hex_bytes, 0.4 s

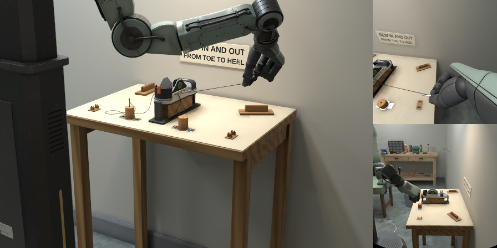R 187 386 1517, -40 89 22, 70 14 70, 0, tips 19 46 149, 22 64 150, 8 53 82, -13 49 72. Base. Camera 1380, 0 33 95, 100 -1 0

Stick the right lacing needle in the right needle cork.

4B77E34D87C177F810FFF800800800800800800800800800800800800800800800
